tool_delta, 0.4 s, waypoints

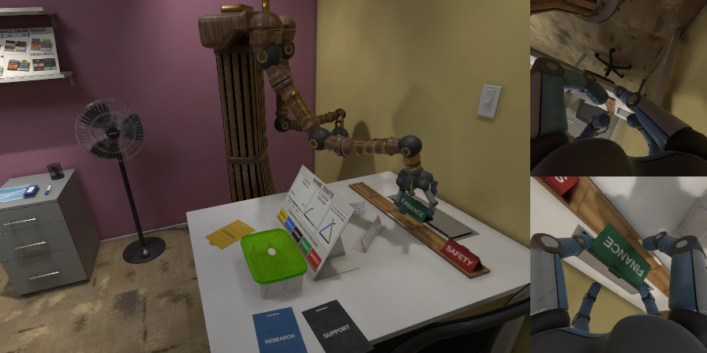R 598 676 1118, 29 95 12, -31 -2 95, 125, tips 0 -72 179, 68 0 179, 0 72 179, -69 0 179. L 446 745 1906, -12 75 -65, 23 65 72, 15, tips 0 0 179, 34 0 132, 0 -34 132, -34 0 132. Base. Camera 814, -2 42 91, 100 5 0

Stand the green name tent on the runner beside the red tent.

R493431498502500500485t500502500i501500500m500497500r498500500 L500500500500500500501t500499500i500500500m500500499r500501501 B500500500
